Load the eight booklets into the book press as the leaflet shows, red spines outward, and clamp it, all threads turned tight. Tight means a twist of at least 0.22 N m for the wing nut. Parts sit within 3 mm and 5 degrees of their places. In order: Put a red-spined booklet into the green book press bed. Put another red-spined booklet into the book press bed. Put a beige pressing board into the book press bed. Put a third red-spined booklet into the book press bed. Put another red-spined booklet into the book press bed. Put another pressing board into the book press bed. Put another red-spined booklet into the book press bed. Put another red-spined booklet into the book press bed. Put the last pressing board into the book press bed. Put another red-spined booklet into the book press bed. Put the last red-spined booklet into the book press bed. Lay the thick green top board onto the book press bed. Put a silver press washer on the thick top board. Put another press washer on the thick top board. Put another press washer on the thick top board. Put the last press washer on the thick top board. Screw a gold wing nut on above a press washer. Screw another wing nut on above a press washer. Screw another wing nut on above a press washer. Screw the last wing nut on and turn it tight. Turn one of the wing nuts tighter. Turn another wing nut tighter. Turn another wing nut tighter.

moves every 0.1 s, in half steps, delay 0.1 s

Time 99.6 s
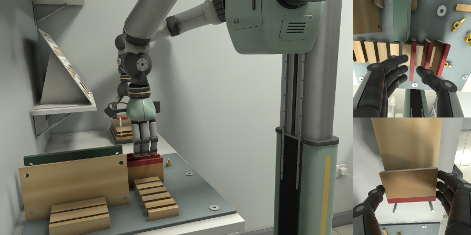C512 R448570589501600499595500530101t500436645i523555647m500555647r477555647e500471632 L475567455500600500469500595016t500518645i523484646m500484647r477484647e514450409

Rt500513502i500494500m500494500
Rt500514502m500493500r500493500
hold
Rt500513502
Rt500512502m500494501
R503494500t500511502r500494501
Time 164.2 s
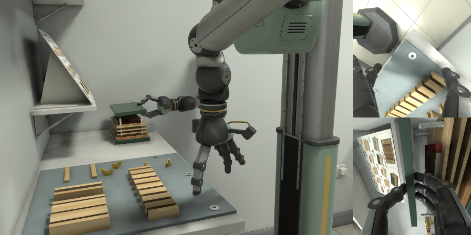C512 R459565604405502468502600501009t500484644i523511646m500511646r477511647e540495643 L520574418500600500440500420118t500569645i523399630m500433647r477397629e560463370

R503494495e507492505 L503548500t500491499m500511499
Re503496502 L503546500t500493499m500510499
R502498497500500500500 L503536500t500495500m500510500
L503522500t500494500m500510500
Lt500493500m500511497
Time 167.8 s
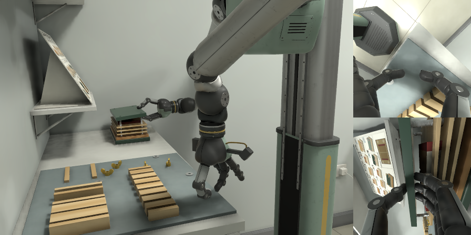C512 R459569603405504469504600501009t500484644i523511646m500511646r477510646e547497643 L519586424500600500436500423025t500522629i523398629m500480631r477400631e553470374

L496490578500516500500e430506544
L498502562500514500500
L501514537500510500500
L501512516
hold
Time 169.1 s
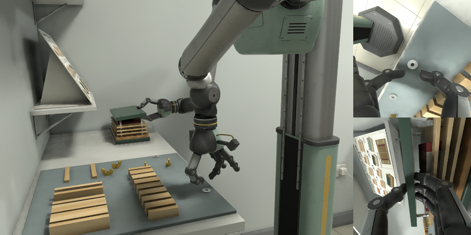C512 R459569603405504469504600501009t500484644i523511646m500511646r477510646e547497643 L518586442500600500427500432025t500522629i523398629m500480631r477400631e537474383

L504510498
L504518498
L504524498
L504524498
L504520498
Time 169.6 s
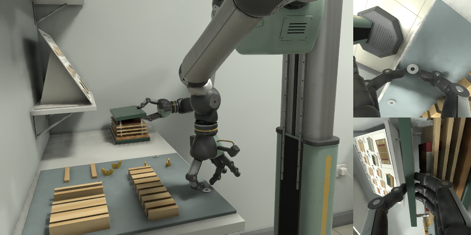C512 R459569603405504469504600501009t500484644i523511646m500511646r477510646e547497643 L518591442500600500427500432025t500522629i523398629m500480631r477400631e537476384

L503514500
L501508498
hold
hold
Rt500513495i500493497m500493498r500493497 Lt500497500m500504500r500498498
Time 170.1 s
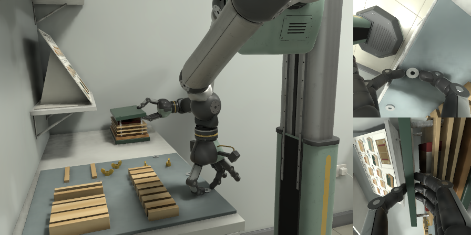C512 R459569603405504469504600501009t500484644i523511646m500511646r477510646e547497643 L518594442500600500427500432025t500522629i523398629m500479631r477400631e537478384

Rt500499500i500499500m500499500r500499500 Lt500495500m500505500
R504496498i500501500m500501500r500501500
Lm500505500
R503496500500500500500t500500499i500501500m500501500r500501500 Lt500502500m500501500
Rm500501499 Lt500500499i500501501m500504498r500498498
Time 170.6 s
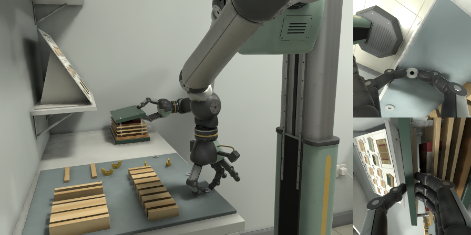C512 R459569603405504469504600501014t500482645i523513647m500513647r477513647e547497643 L518594442500600500427500432018t500519629i523398629m500483631r477400632e537478384

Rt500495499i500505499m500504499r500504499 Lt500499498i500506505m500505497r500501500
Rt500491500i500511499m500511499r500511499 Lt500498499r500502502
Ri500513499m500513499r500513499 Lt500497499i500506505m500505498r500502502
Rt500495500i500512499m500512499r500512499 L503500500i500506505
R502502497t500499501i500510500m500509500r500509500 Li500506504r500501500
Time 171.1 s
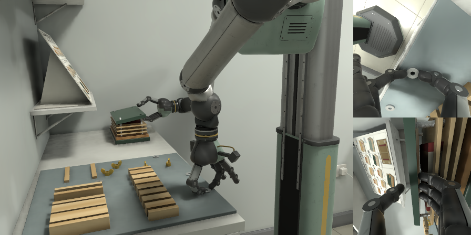C512 R459568603405504469504600501030t500475644i523522646m500522646r477523646e546497643 L518594442500600500427500432018t500520628i523403634m500484630r477404635e537479384

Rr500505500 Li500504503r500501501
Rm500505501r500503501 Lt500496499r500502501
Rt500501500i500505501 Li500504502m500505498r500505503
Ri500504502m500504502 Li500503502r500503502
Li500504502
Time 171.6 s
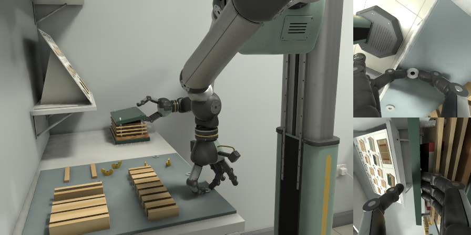C512 R459568603405504469504600501034t500474645i523525645m500525645r477525646e546496644 L518594442500600500427500432018t500520628i523410639m500484630r477410639e537479385

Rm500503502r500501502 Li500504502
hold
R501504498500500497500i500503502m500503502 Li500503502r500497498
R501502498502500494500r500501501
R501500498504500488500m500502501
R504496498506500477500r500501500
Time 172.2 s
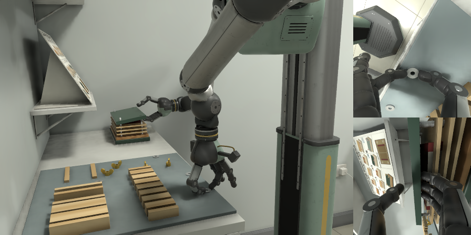C512 R459568603405508469508600502033t500475645i523525647m500525648r477525647e546495644 L518594442500600500427500432018t500519628i523415642m500484630r477410640e537479385

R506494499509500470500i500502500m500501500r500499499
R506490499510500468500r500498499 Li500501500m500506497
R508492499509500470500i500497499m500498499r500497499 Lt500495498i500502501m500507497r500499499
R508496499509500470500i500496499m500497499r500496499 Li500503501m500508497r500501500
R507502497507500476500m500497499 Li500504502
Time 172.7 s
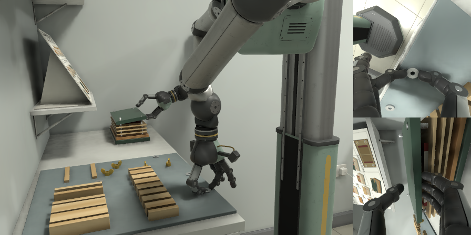C512 R460568603411536472535593511034t500475645i523527647m500526647r477526647e534475648 L518594442500600500427500432018t500519628i523417643m500484630r477410640e537479384

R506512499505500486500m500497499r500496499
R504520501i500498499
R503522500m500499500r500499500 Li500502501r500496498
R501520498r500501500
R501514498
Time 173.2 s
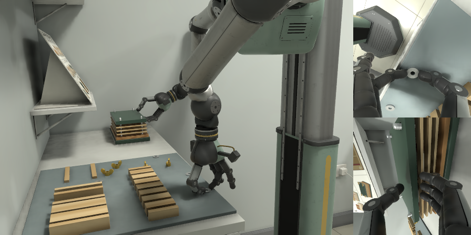C512 R461573603415545473543589513032t500475645i523523646m500524647r477522646e531470648 L518594442500600500427500432018t500520628i523421645m500484630r477414642e537478384

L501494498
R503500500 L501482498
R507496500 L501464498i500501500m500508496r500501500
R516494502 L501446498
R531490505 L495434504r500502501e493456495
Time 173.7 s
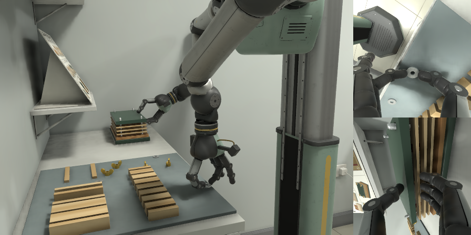C512 R461574604415545473543589513032t500475645i523523646m500524647r477523646e532473648 L518588442500600500427500432018t500519629i523422645m500484631r477412641e538476384

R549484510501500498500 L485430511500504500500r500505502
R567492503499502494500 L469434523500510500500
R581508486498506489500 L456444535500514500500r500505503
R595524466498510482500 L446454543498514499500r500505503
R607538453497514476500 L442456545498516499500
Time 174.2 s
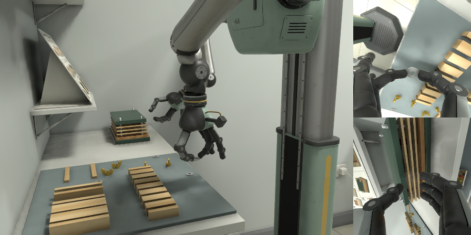C512 R478574603417551475549586512032t500475645i523523646m500524647r477523646e532469649 L510571448500600500422500438017t500519629i523422645m500484631r477418643e533466386

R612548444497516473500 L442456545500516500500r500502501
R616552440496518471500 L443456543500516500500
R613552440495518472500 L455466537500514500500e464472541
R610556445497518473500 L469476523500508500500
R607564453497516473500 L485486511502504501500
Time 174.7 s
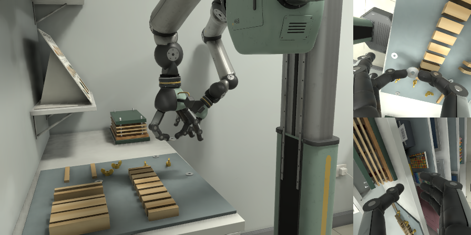C512 R508588589430570486570571499032t500475645i523523646m500524647r477523646e546482649 L495561459501600500414500449017t500519629i523422645m500484631r477421645e520458398

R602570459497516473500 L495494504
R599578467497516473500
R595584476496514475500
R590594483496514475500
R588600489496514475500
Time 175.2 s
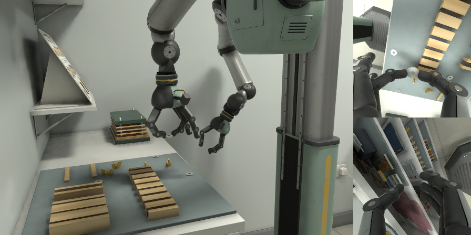C512 R536609580447584493584552486032t500475645i523523646m500524647r477523646e565499642 L493560460500600500413500450017t500519629i523422645m500484631r477421645e519457400

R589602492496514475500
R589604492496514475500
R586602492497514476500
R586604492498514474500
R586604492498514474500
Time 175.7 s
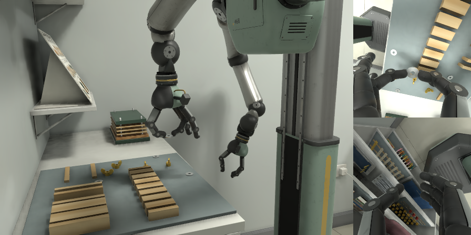C512 R560638578466594496591532473032t500475645i523523646m500524647r477523646e575512631 L493560460500600500413500450017t500519629i523422645m500484631r477421645e519457400

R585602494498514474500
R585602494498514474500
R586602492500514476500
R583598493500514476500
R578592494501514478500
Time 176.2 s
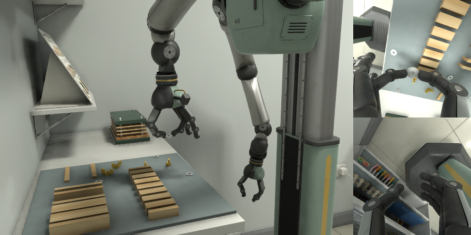C512 R584666576487599498591512460032t500475645i523523646m500524647r477523646e583526613 L493560460500600500414500450017t500519629i523422645m500484631r477421645e519457399

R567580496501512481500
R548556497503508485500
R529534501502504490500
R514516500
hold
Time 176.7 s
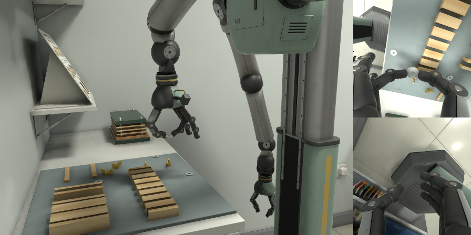C512 R598682575500600500588500453032t500475645i523523646m500524647r477523646e583537591 L493560460500600500414500450017t500519629i523422645m500484631r477421645e519457400

hold
hold
hold
R502500501
R500502503
hold
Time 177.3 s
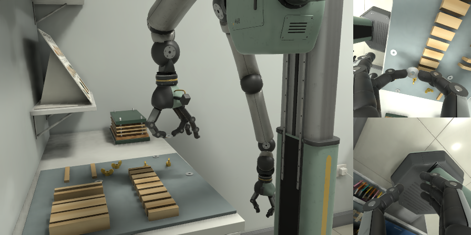C512 R598683576500600500588500453032t500475645i523523646m500524647r477523646e583538590 L493560460500600500414500450017t500519629i523422645m500484631r477421645e519457400

hold
hold
B500497498
B501487488
B501472473
B501458459
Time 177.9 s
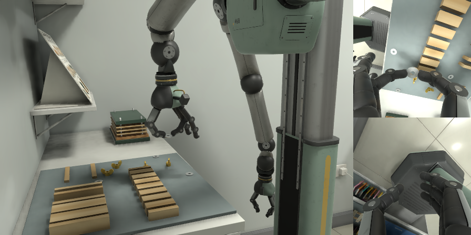C512 R598683577500600501588500452032t500475645i523523646m500524647r477523646e583538592 L492560462500600501413500451017t500519629i523422645m500484631r477421645e517457402

B501450451
B501446447
B501450451
L507498490500500500500 B501459459
B501473473
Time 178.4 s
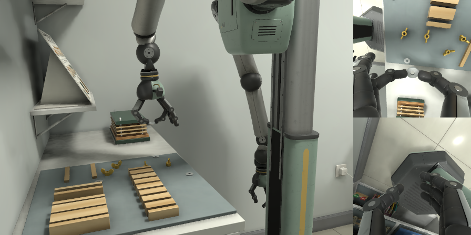C512 R602683601500600500578500437032t500475645i523523646m500524647r477523646e590538617 L477560507500600500406500467017t500519629i523422645m500484631r477421645e491457442

B501488487
B503490489
B506480478
B510464464
B513453453
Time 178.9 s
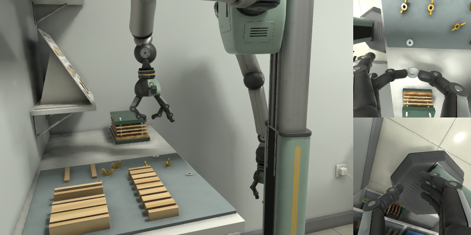C512 R605682608500600501572501431032t500475645i523523646m500524647r477523646e594538627 L473560523500600501403500475017t500519629i523422645m500484631r477421645e481457460

B514447448
B513448449
B511456457
B508469468
B504486484
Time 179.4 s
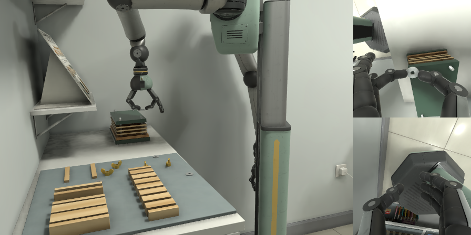C512 R608683631500600499559499419032t500475645i523523646m500524647r477523646e601538649 L463560573501600499400501493017t500519629i523422645m500484631r477421645e460457506

hold
hold
hold
hold
hold
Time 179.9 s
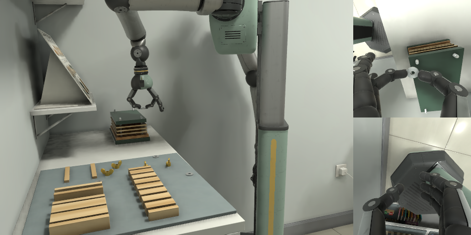C512 R609683632500600500556500417032t500475645i523523646m500524647r477523646e602538652 L463560577500600500400500496017t500519629i523422645m500484631r477421645e458457512

hold
hold
hold
hold
L500502497
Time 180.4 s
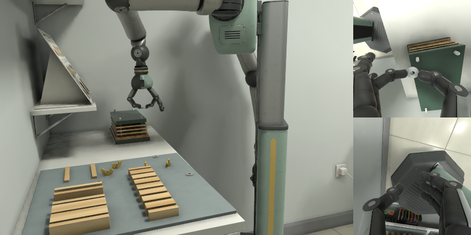C512 R609683633500600500556500417032t500475645i523523646m500524647r477523646e602538652 L463560578500600500400500496017t500519629i523422645m500484631r477421645e458457513

L498508496
L496516492
L492522490
L492524490
L495522489
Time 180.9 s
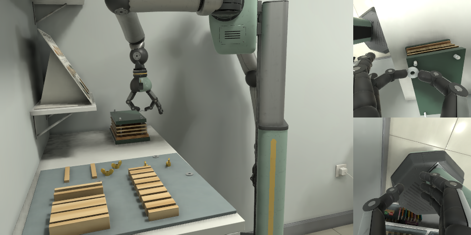C512 R609683633500600500556500417032t500475645i523523646m500524647r477523646e602538652 L461563577500600500400500496017t500519629i523422645m500484631r477421645e458459512

L497520493
L500516497
L501514498
L501512498
L501510498t500494498m500509495
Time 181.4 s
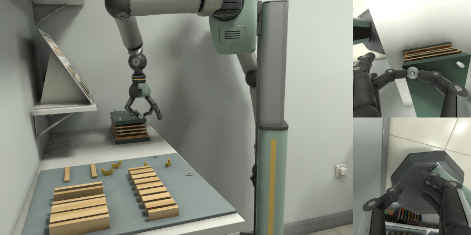C512 R609683633500600500556500417032t500475645i523523646m500524647r477523646e602538652 L460569575501600500400501496017t500519629i523422645m500484631r477421645e458463511

hold
L503502500
Lm500508496
hold
hold
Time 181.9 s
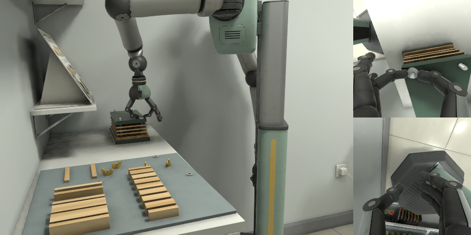C512 R609683633500600500556500417032t500475645i523523646m500524647r477523646e602538652 L460570575500600500400500496016t500519629i523422645m500485630r477421645e458464512

L501498498t500497499m500504498
Lt500500499m500501500
L502496501t500501500m500499500
L503492500
L505476493500498500500t500502500m500498500
L514460480500492500500t500504500i500490495m500495500r500490495
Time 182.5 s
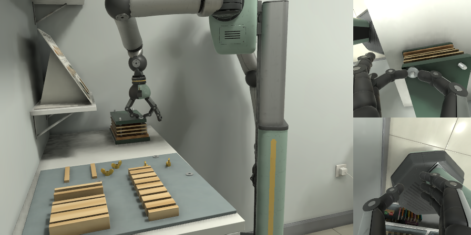C512 R609683633500600500556500417032t500475645i523523646m500524647r477523646e602538652 L460570575500600500400500496017t500519629i523422645m500485630r477421645e458463512

L532458447500480500500t500503500i500483491r500486492
L554466413500468500500i500485492r500487492e527480414
L563474393500462500500i500487491r500487490e536484396
L566482385500458500500i500490492r500490492e548492390
L560492386500458500500
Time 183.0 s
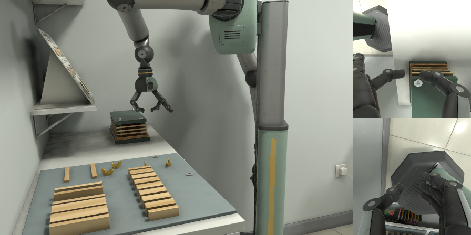C512 R609683633500600500556500417032t500475645i523523646m500524647r477523646e602538652 L471560558500600500404500474024t500522629i523406636m500480630r477407637e464458493

L557502384498458499500i500495496
L552512388498460499500i500497498r500497497
L549520385498458499500
L547526381498458499500
L545530380500458500500r500497497
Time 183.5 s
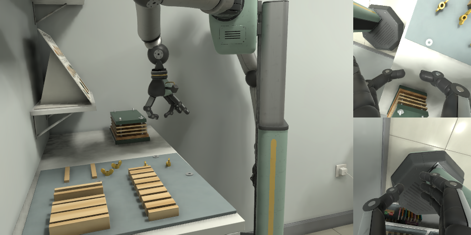C512 R609683633500600500556500417032t500475645i523523646m500524647r477523646e602538652 L486562527500600500421500438025t500523629i523397629m500480630r477400631e488461461

L547532381499458502500
L546532383499458502500i500499499
L544530382497458500500
L542530381498456499500
L540532387500460500500
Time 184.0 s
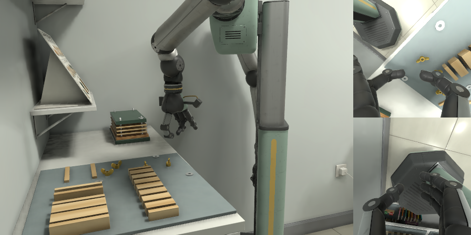C512 R609683632500600500556500417032t500475645i523523646m500524647r477523646e602538652 L499571494500600500452500412025t500523629i523399630m500480630r477400632e534463441

L536536396499464502500
L526544428499474502500i500498498
L514548463500486500500e496494499
L502542487500494500500e467494494
L500530497e470496498
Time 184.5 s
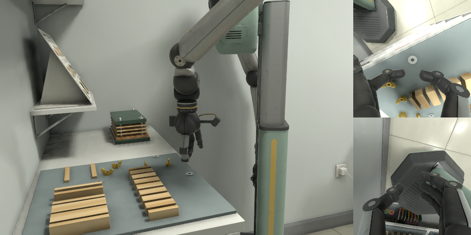C512 R609683632500600500556500417032t500475645i523523646m500524647r477523646e602538652 L507582471500600501478501402025t500523629i523399631m500480630r477400632e553460441

L500514503
L500502503
hold
hold
hold
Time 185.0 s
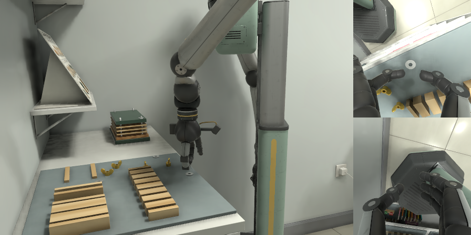C512 R609683633500600500556500417032t500475645i523523646m500524647r477523646e602538652 L507587471500600501479501402025t500523629i523399631m500480630r477400632e549460440

hold
L499498504
L498498506
L498498506
hold
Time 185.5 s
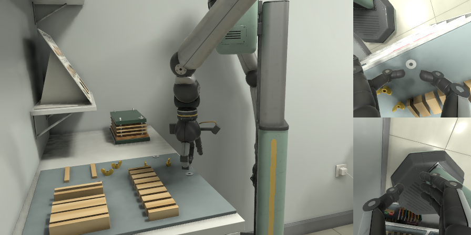C512 R609683632500600500556500417032t500475645i523523646m500524647r477523646e602538652 L507587471500600501479501402025t500523629i523399631m500480630r477400632e549460440

hold
hold
L500504503
L502510504e481496499
L504518505e466494500
L504524505498500499500e461500500
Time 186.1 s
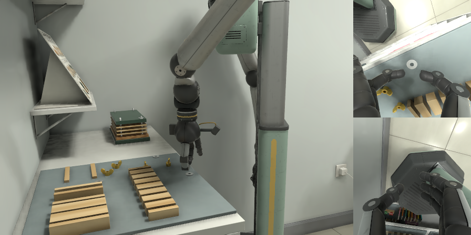C512 R609683633500600500556500417032t500475645i523523646m500524647r477523646e602538652 L507588472500600501479500402025t500523629i523399631m500480630r477400632e546459440

L502524504e467506501
L503520502e476504500
L503512502e478500499
L500508503
L500504503
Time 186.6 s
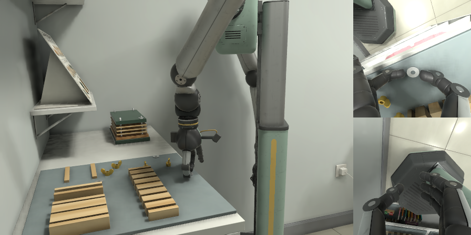C512 R609683632500600500556500417032t500475645i523523646m500524647r477523646e602538652 L508594472500600500479500402025t500523629i523399631m500480630r477400632e538460440

Lr500498498
hold
Lt500499501r500497497
Lt500498501i500498498m500501501
Lt500495501m500504501
Lt500495500
Lm500505500
Lt500501500m500505500
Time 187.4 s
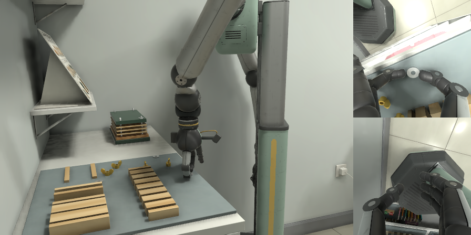C512 R609683632500600500556500417032t500475645i523523646m500524647r477523646e602538652 L508594472500600500479500402021t500520629i523400631m500481631r477400632e538460440

Lm500505500
Lt500501499i500498498m500502499r500498498
Lt500498499i500500499m500504498r500499499
Lt500497499i500502502r500501501
L498496499t500496499i500503502r500503502
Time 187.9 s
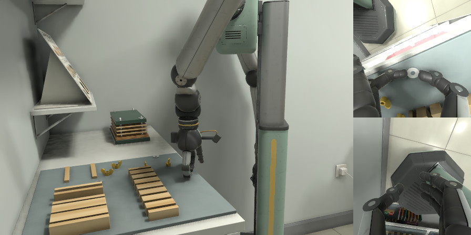C512 R609683633500600500556500417032t500475645i523523646m500524647r477523646e602538652 L508594472500600500479500402018t500520628i523400632m500484630r477400632e537460440

L498492499i500502502r500503503
L500480500m500505498r500504503e506488502
L500466503t500496498i500505504m500506497r500506505
L500446507500502500500m500508497r500506505
L494432513500506500500t500495498m500508496r500506504
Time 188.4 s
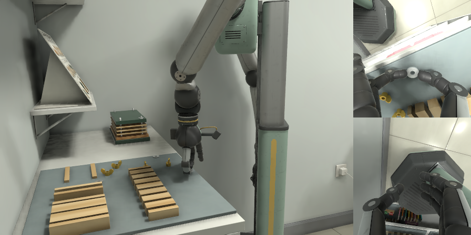C512 R609683632500600500556500417032t500475645i523523646m500524647r477523646e602538652 L508590472500600500479500402018t500519628i523404635m500484630r477404635e540457440

L481434538500522500500
L464444565500540500500i500503502r500503502
L447456590500558500500r500505503
L436466609500570500500
L433472617498574499500
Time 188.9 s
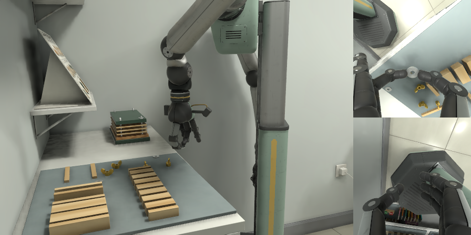C512 R609683632500600500556500417032t500475645i523523646m500524647r477523646e602538652 L501574485500600501452500412017t500519629i523410640m500484630r477411640e539456440

L434472618498576499500i500502501m500508496r500503502
L436474619500576500500e354540554
L436476619500576500500e355532571
L434478618500576500500t500494497i500503502r500500499e361522586
L439484618500574500500e371502597
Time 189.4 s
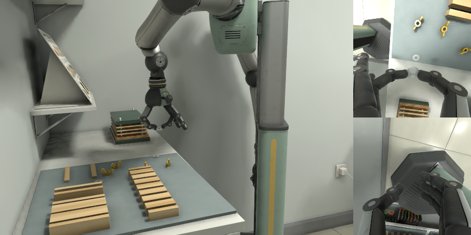C512 R609683632500600500556500417032t500475645i523523646m500524647r477523646e602538652 L481567516500600500406500466016t500519629i523413641m500485630r477416643e501468452

L435484620502574501500e376470611
L436484619500574500500i500501500r500504502e391464621
L437486617500576500500i500499499m500508497r500506503e413474617
L438488620502576501500i500500499e428468620
L438488616502574501500i500502501e442468621
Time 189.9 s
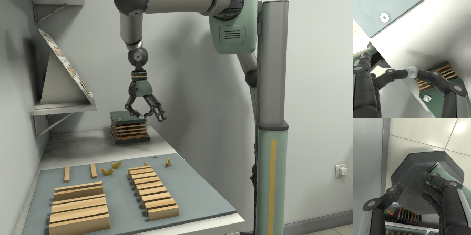C512 R609683633500600500556500417032t500475645i523523646m500524647r477523646e602538652 L463563548501600500407501536016t500519629i523416642m500485630r477419644e469464482

L436488616502576501500i500504502e455476623
L437490617502576501500i500505502
L437488617502576501500
L437488614502576501500
L437488614502576501500i500502501
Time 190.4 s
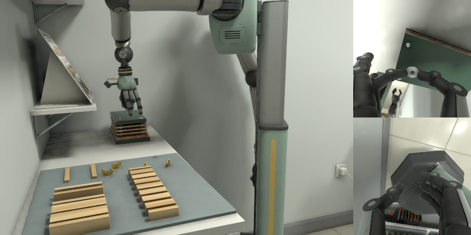C512 R609683633500600500556500417032t500475645i523523646m500524647r477523646e602538652 L444560580501600500454501589016t500518629i523420644m500485631r477422645e457457516

L436488616502576501500
L437490614502576501500
L442496603503570502500
L451504588503558502500
L470516553500536503500
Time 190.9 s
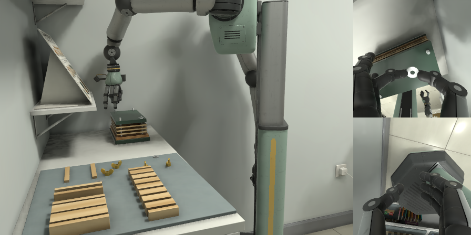C512 R609683633500600500556500417032t500475645i523523646m500524647r477523646e602538652 L426558611501600500523500597016t500518629i523422645m500485631r477422645e460456553

L489526516500514503500
L498520496
hold
hold
hold
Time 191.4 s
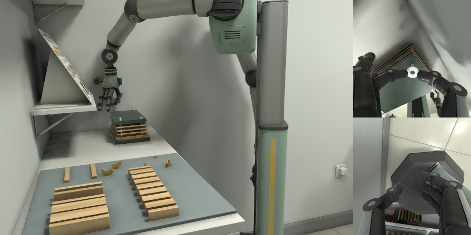C512 R609683633500600500556500417032t500475645i523523646m500524647r477523646e602538652 L422562618500600500538500592016t500518629i523422645m500485631r477422645e465460564

hold
hold
L503498495
L505498493
hold
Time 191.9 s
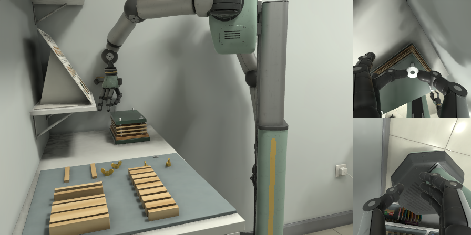C512 R609683633500600500556500417032t500475645i523523646m500524647r477523646e602538652 L422562618500600500538500592016t500518629i523422645m500485631r477422645e465460564

hold
hold
L500502500
L497508500
L495514504
